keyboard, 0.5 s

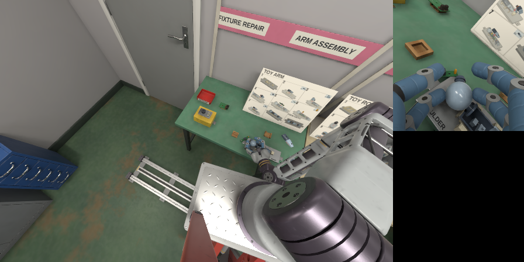R 351 765 295, -6 41 91, 87 -43 25, 32, tips 18 -24 147, 18 24 147, -18 25 147, -18 -25 147. Base. Camera 1573, 0 90 44, 100 0 0

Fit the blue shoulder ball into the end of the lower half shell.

> f6 z7 thumb 0 -4 0 index 0 4 1 middle 0 5 0 ring 0 -6 0
